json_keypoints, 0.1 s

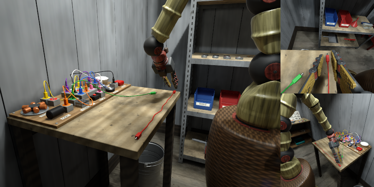R 408 -191 56, -15 -67 -72, -98 2 19, 25. Base. Camera 192 737 310, 37 -87 -31, -92 -39 0
{"arm": {"points": [426.3, -110.2, 143.1, 430.0, -191.7, 52.3, 386.1, -190.6, 60.6]}, "base": [0.0, 0.0, 0.000]}

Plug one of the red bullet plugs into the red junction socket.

{"arm": {"points": [423.5, -108.3, 135.1, 427.7, -192.8, 47.1, 383.9, -193.1, 56.7]}, "base": [-0.1, 0.0, 0.000]}
